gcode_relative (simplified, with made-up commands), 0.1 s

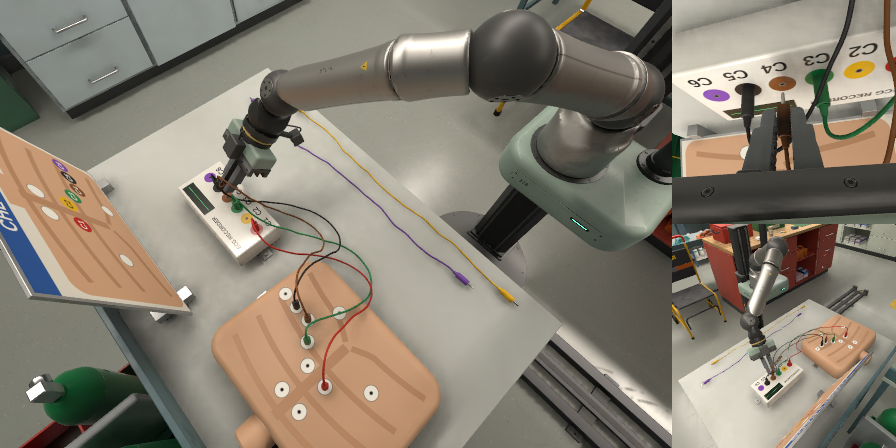R 633 -425 95, 64 -12 -76, 18 98 -1, 11. Camera 766 24 741, -32 -32 -89, -74 67 2

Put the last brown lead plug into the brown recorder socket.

G91 G1 X-0.2 Y0.0 Z-2.9 A0.5 B-0.1 C0.0 S0.0
